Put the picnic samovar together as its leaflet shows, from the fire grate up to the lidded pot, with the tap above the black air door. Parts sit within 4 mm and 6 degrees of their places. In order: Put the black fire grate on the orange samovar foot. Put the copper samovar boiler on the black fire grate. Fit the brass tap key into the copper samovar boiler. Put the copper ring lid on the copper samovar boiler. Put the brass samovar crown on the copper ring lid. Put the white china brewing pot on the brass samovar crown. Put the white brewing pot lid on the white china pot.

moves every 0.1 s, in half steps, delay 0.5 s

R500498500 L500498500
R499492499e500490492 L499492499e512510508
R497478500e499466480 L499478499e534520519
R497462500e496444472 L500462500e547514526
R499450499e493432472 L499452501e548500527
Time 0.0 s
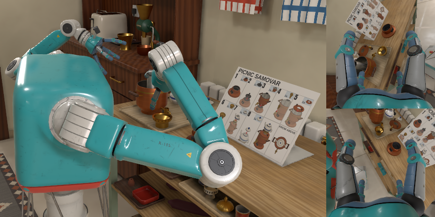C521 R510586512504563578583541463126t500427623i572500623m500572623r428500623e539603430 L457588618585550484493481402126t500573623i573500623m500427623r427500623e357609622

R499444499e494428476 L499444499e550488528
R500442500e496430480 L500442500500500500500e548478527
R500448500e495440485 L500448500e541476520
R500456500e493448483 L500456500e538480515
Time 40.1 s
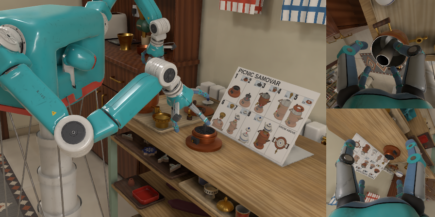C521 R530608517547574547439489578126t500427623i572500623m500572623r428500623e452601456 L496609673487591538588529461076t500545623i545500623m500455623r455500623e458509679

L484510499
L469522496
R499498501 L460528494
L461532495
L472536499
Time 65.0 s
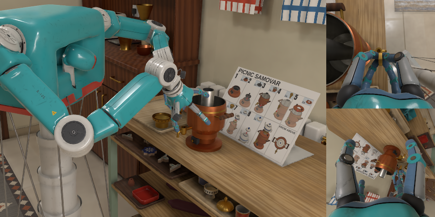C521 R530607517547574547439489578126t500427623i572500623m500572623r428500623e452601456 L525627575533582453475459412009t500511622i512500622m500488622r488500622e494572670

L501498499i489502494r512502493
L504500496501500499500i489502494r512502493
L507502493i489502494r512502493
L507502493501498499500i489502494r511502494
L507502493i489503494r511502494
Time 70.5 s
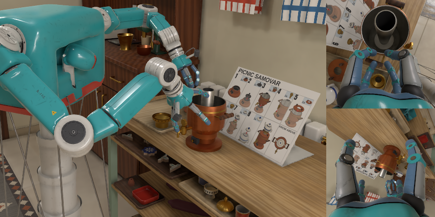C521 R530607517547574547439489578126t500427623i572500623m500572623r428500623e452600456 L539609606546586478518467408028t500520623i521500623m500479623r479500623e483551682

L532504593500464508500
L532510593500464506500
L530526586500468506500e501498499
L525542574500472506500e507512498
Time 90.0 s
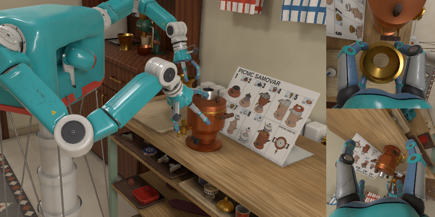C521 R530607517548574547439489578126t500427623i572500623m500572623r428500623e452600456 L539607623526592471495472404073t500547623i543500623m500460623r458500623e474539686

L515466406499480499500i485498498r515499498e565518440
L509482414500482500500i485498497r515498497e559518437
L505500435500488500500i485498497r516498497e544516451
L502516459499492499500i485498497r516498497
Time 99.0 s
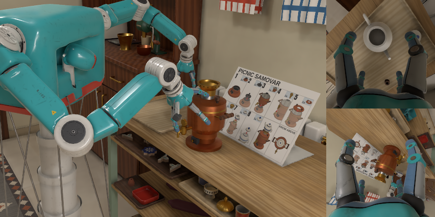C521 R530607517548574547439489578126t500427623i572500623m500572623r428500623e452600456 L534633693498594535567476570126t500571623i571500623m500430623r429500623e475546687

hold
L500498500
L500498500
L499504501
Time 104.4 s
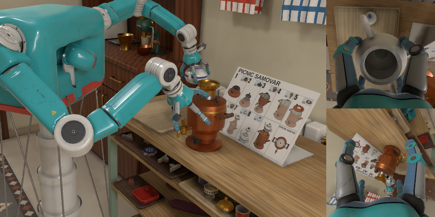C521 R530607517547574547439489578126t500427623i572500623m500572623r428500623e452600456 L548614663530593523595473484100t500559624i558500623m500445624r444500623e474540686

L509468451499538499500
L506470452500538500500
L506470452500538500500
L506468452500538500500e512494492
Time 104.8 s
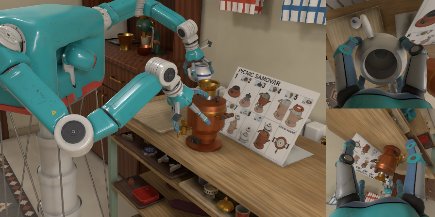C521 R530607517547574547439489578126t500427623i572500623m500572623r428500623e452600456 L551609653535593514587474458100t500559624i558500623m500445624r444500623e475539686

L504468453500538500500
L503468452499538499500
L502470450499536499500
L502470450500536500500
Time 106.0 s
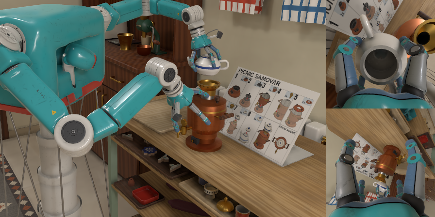C521 R530607517547574547439489578126t500427623i572500623m500572623r428500623e452600456 L554591620534592483526473407100t500559624i558500623m500445624r444500623e485541680

L499474450499536499500
L496478451499538499500
L496482451500538500500
L497490449500538500500i470499499m501527498r529499498
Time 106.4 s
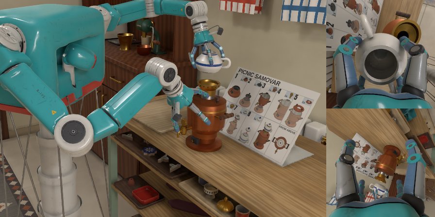C521 R530607517548574547439489578126t500427623i572500623m500572623r428500623e452600456 L554586609528593474498473404100t500559624i558500623m500445624r444500623e490542676

L499502450500536500500i470499499m501527498r529499498
L496516456500532500500i470499499m501527498r529499498
L497530470499522499500i470499499m501527498r529499498
L498538485499512499500i470499499m501527498r529499498
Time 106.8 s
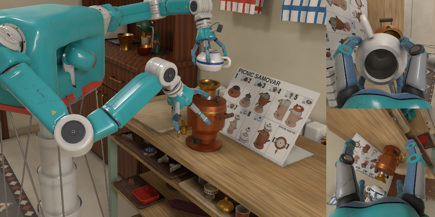C521 R530607517548574547439489578126t500427623i572500623m500572623r428500623e452600456 L553582598519593467472473408100t500559624i558500623m500445624r444500623e497544670

L496526496i470499499m501527498r529499498
Li470499499m501527498r529499498
L497496500500500500500i470499499m501527498r529499498
Li470499499m501527498r529499498
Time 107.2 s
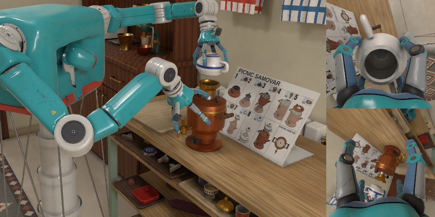C521 R530607516547574547439489578126t500427623i572500623m500572623r428500623e452600456 L553586589512592464451473417100t500559624i558500623m500445624r444500623e502548664

Li470499499m501527498r529499498
L497498500i470498499m501527498r529498498
L497502500i470498499m501527498r529498498
L497506500i470498499m501527498r529498498
L497506500i470498499m501527498r529498498
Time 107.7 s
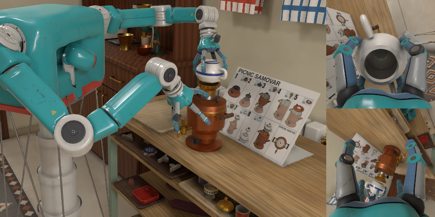C521 R530607517547574547439489578126t500427623i572500623m500572623r428500623e452600456 L553590588511592463450473418100t500559624i558500623m500445624r444500623e503550663

L497506500i470498499m501527498r529498498
L497506500i470498499m501527498r529498498
L497504500i470498499m501527498r529498498e501498499
L497504500i470498499m501527498r529498498e501496499
Li470498499m501527498r529498498
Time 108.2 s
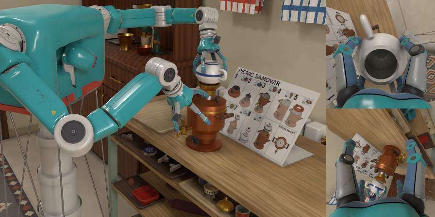C521 R530607517547574547439489578126t500427623i572500623m500572623r428500623e452600456 L553591588511592463450473418100t500559624i558500623m500445624r444500623e503551663

Li470498499m501527498r529498498
Li470498499m501527498r529498498
Li470498499m501527498r529498498
L499500501t500489501i478499500m501521499r522499499
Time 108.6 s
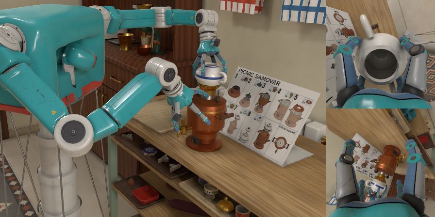C521 R530607517547574547439489578126t500427623i572500623m500572623r428500623e452600456 L553593588511592463450473418100t500559624i558500623m500445624r444500623e503551663

Lt500496501i492500501m500507501r507500501
Lt500501500i501500500m500499500r499500500
Lt500502500i502500500m500498500r498500500
Lt500503500i503500500m500497500r497500500
L497498500t500503500i503500500m500496500r496500500
Lt500508499i509500500m500489500r491500500
Lt500506499i506500500r492500500
Li504500500r494500500
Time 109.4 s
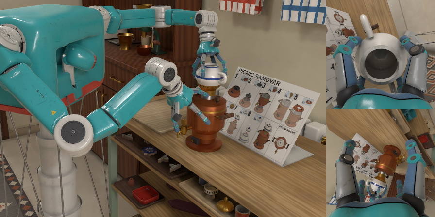C521 R530607517548574547439489578126t500427623i572500623m500572623r428500623e452600456 L553594588511592463450473418104t500561624i560500623m500444624r442500623e502551664

hold
Lm500499500
Lt500499500
L499492501t500499500
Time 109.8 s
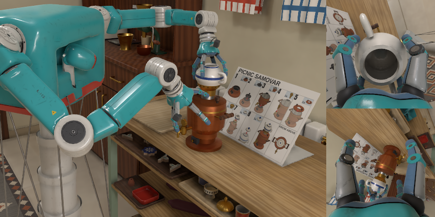C521 R530607517547574547439489578126t500427623i572500623m500572623r428500623e452600456 L553594588511592463450473418118t500567624i567500623m500436624r435500624e503551664

L497472503
L497450506
L497436506501500499500
L496434510503498500500
L496446526501490499500
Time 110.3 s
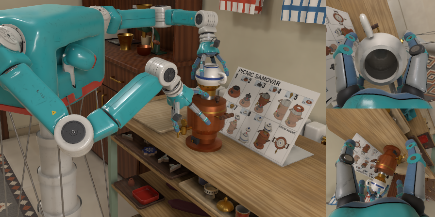C521 R530607517547574547439489578126t500427623i572500623m500572623r428500623e452600456 L553594588511592463450473418124t500569623i569500623m500431623r431500624e503551664

L493464547500480500500t500496500i496500500m500503500r503500500
L489488566500470497500t500488500i488500500m500511500r511500500
L489508576500464497500m500511500
L489524579500462497500t500491500i489500500m500510500r510500500
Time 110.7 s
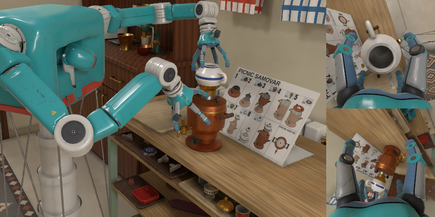C521 R530607517548574547439489578126t500427623i572500623m500572623r428500623e452600456 L552582589511593464450474417124t500568623i569500623m500431624r431500624e502546663

L490530580500462497500t500495500i489500500m500510500r510500500
L490534580500462497500t500496500i489500500m500510500r510500500
L489536579500462497500t500495500i489500500m500510500r510500500
L490538580501460499500t500494500i488500500m500511500r510500500
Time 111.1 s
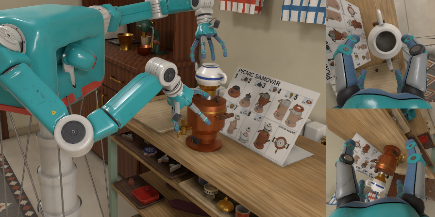C521 R530607517547574547439489578126t500427623i572500623m500572623r428500623e452600456 L551579602520592467467475409105t500559623i559500623m500440624r440500624e494542673

L493536580501462499500t500492500i488500500m500511500r511500500
L497536578500462497500t500492500i488500500m500512500r512500500
L499538579500460497500t500492500i488500500m500512500r512500500
L500538578500460497500t500489500i487500500m500513500r513500500
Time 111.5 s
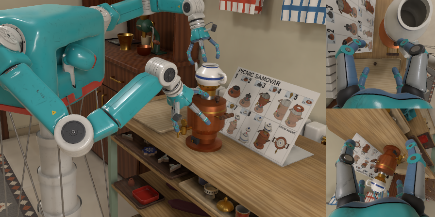C521 R530607517547574547439489578126t500427623i572500623m500572623r428500623e452600456 L550587619530592474494475403087t500552623i547500623m500452624r451500624e481538682

L504536576500462497500t500488500i488500500m500513500r514500500
L510538576500462497500t500488499i494500499m500507499r507500499
L513538579500462497500t500487499i495500499m500507499r507500499
L514538577500462497500t500495499i494500498m500506498r506500498
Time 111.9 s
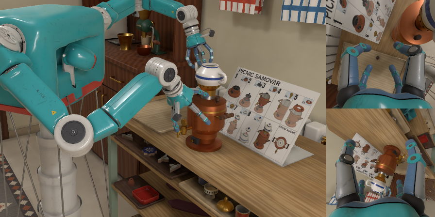C521 R530607517547574547439489578126t500427623i572500623m500572623r428500623e452600456 L549595637538591484522475406064t500543623i533500624m500465624r465500624e472534686

L517536577500460497500t500489496i479500491m500521491r521500491
L520538577500460497500t500497500i500500501m500501500r501500500
L523538577498462496500i505500502
L525540576497462497500t500501502i508500503m500493503r493500503
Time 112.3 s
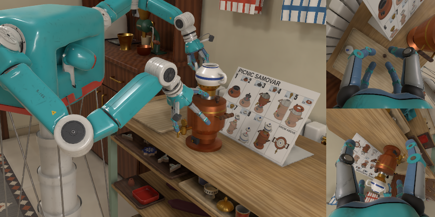C521 R530607517548574547439489578126t500427623i572500623m500572623r428500623e452600456 L552604653542590495547474416038t500528623i522500623m500476623r476500623e468533688

L527540575497460497500t500492497i488500494m500512494r513500494
L528544576500460497500t500499501i502500501m500498501r498500501e528534493
L528550576500462497500
L526554569500466497500
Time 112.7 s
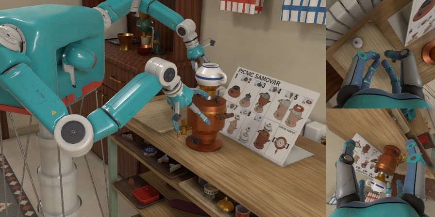C521 R530607517548574547439489578126t500427623i572500623m500572623r428500623e452600456 L556612670544589507568471433025t500521622i516500622m500484621r483500621e470536688

L522558560499470499500
L517558547499476499500
L513558536500484497500
L510556522501490499500
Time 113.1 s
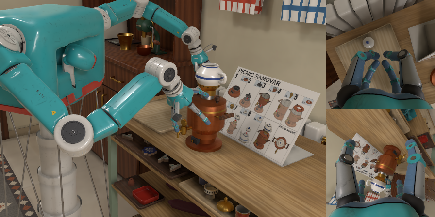C521 R530607517548574547439489578126t500427623i572500623m500572623r428500623e452600456 L563622687542589518584469456023t500519623i516500622m500483622r483500622e475544687

L505548512
L502528504501498499500
hold
hold
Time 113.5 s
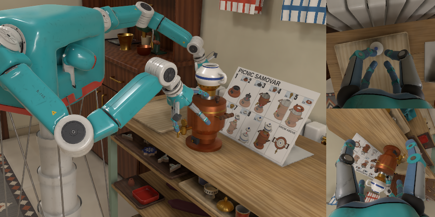C521 R530607517548574547439489578126t500427623i572500623m500572623r428500623e452600456 L567635698539589524590468472028t500521623i520500623m500480623r480500623e481555684

L499496501
L500500503
L499516510
L497532516
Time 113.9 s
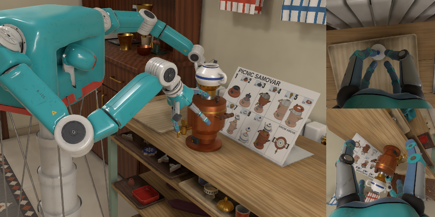C521 R530607517548574547439489578126t500427623i572500623m500572623r428500623e452600456 L568642699539589525591467474028t500521623i520500623m500480623r480500623e483561682

L499542516
L501546511
L505542507
L504536504
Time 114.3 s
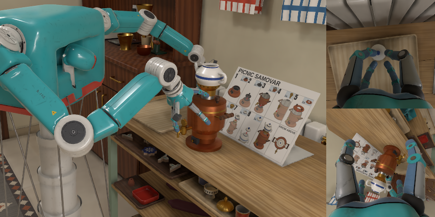C521 R530607517548574547439489578126t500427623i572500623m500572623r428500623e452600456 L568644700539588525591467474028t500521623i520500623m500480623r480500623e484562681

L501520501
L500504500
hold
Lt500495500i496500500m500504500r504500500
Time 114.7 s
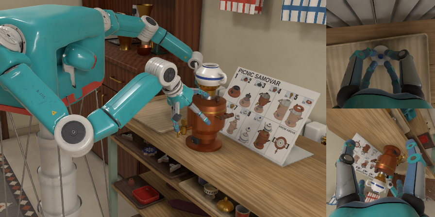C521 R530607517548574547439489578126t500427623i572500623m500572623r428500623e452600456 L568654703539589525591467474028t500521623i520500623m500480623r480500623e486570678

Li495500500r505500500
Lt500494500i495500500m500505500r505500500
Lt500494500i494500500m500505500r505500500
Lt500495500i494500500m500505500r505500500
Lt500494500i494500500m500505500r506500500
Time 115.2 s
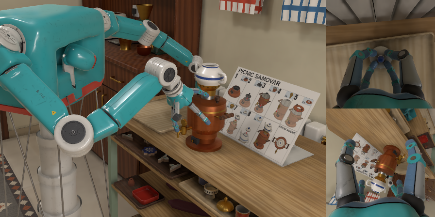C521 R530607517548574547439489578126t500427623i572500623m500572623r428500623e452600456 L569656703539588525591467474027t500521623i520500623m500480623r480500623e487572677

Lt500497498i497500498m500503498r503500498
Lt500494496i492500495m500508495r508500495
Lt500491494i487500492m500513492r513500492
Lt500490495m500514493r514500493
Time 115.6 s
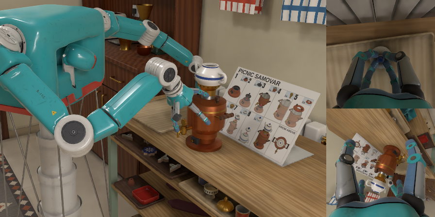C521 R530607517548574547439489578126t500427623i572500623m500572623r428500623e452600456 L569656703539588526591467474015t500513624i514500624m500485623r485500624e487572677

L499496501t500491495
L499484501
L499468501
L500460500
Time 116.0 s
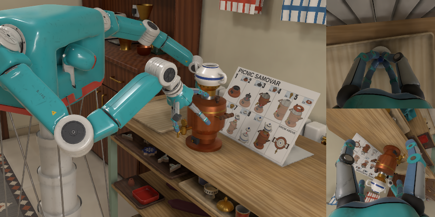C521 R530607517548574547439489578126t500427623i572500623m500572623r428500623e452600456 L569656703539588526591467474012t500512623i512500623m500486623r486500623e487572677

L499464499
L500478500
L500490500
hold
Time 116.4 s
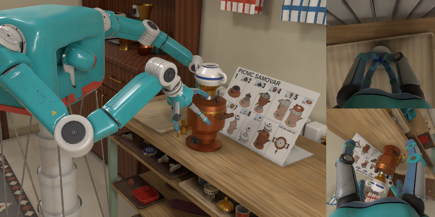C521 R530607517547574547439489578126t500427623i572500623m500572623r428500623e452600456 L569655704539588526591467474011t500511623i511500622m500487623r487500623e486570678

hold
L495474485499504499500
L492452466499508499500
L488434444499510501500
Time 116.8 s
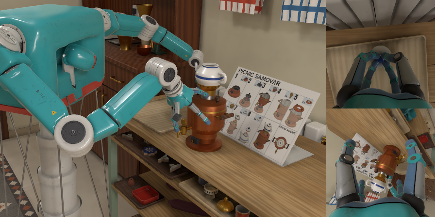C521 R530607517548574547439489578126t500427623i572500623m500572623r428500623e452600456 L569649703539588526591467474011t500511623i511500622m500487623r487500623e485567679

L486428426500514503500
L486428417499516501500
L486430417499516501500
L486430417499518501500
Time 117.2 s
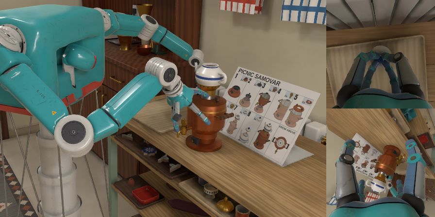C521 R530607517547574547439489578126t500427623i572500623m500572623r428500623e452600456 L568646701540588524590467472011t500511623i511500622m500487623r487500623e484562682

L485428414499518501500
L485430414499518501500
L485432414499516501500
L485430414499516501500
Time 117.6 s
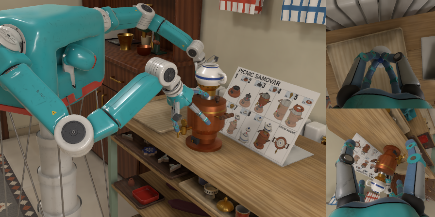C521 R530607517547574547439489578126t500427623i572500623m500572623r428500623e452600456 L566632685541589520587468463011t500511623i511500622m500487623r487500623e480551685

L485430414499518501500t500492496i489499495m499514493r514499493
L484430416499518501500
L485430414499518501500e516486488
L485432414500516503500e522488485
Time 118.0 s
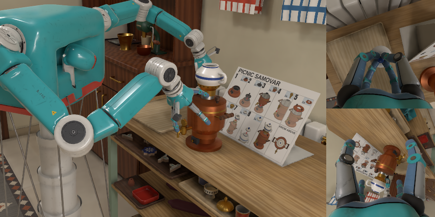C521 R530607517547574547439489578126t500427623i572500623m500572623r428500623e452600456 L563619669543589515583468454011t500511623i511500622m500487623r487500623e478545685

L485430414501516501500
L485432414500518500500
L487430416499518501500
L485432414500516503500
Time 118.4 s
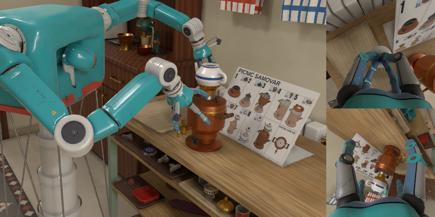C521 R530607517548574547439489578126t500427623i572500623m500572623r428500623e452600456 L560603648543590508576469443011t500511623i511500623m500487623r487500623e479540684

L487430413500516500500i489499494m499514492r514499492
L485432414500518500500
L484432416500518503500i489499494m499514492r514499492
L485436412500518503500i489499495m499514493r514499493
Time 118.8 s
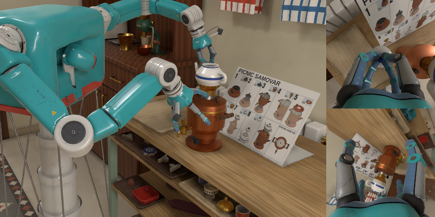C521 R530607517547574547439489578126t500427623i572500623m500572623r428500623e452600456 L557589629543590503568469433011t500511623i511500623m500487623r487500623e485539679

L487446410500516500500i489499495m499514493r514499493
L486472420500516500500i489499494m499514492r514499492
L488498436499514501500i489499494m499514492r514499492
L491524459i489499494m499514492r514499492
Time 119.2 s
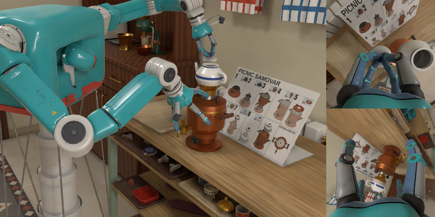C521 R530607517548574547439489578126t500427623i572500623m500572623r428500623e452600456 L554575610542591497559470425011t500511623i511500623m500487623r487500623e495538671

L493538481500504500500i490499494m499514492r514499492e507510493
L495526493i490499494m498514492r514499492
L497506500i489499494m498514492r514499492
Li489499495m498514493r514499493
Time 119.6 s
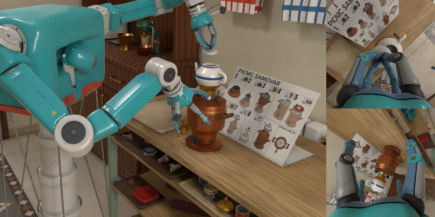C521 R530607516548574547439489578126t500427623i572500623m500572623r428500623e452600456 L551567592540591492550471418011t500511623i511500623m500487623r487500623e504538659

Li490499495m498513493r514499493
Li489499495m498514493r514499493
L503498500500500503500i489499494m498514492r514499492
L506502500i489499494m498514492r514499492
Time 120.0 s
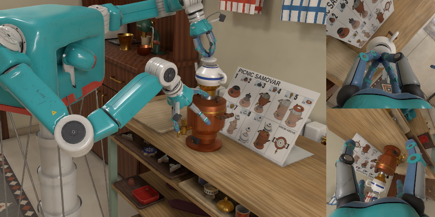C521 R530607517548574547439489578126t500427623i572500623m500572623r428500623e452600456 L550572588540591491548471417011t500511623i511500622m500487623r487500623e505540658

L507504498500500506500i490499494m498514492r514499492
L507504498500500506500i490499495m498514492r514499492
L504502498i490499495m498514492r514499492
L501504499500500503500i490499495m498514492r514499492
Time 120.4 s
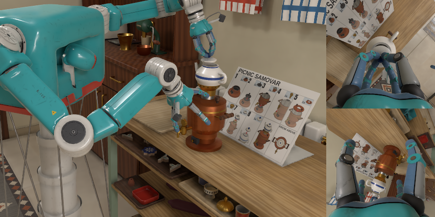C521 R530607517547574547439489578126t500427623i572500623m500572623r428500623e452600456 L550573588539591491548471417011t500511623i511500623m500487623r487500623e505540658

L500506500i490499495m498514492r514499492
L500508500i490499495m498514492r514499492
L497510500i490499495m498514492r514499492
L497508500i490499495m498514492r514499492
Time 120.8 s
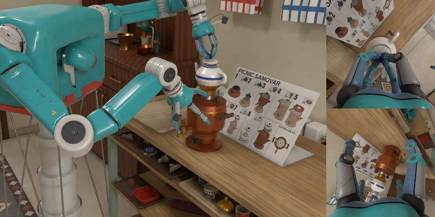C521 R530607517547574547439489578126t500427623i572500623m500572623r428500623e452600456 L552574587536593491549473417011t500511623i511500623m500487623r487500623e506541657

Li490499495m498514492r514499492
L499500501i490499495m498514492r514499492
Li490499495m498514492r514499492
Li490499495m498514492r514499492
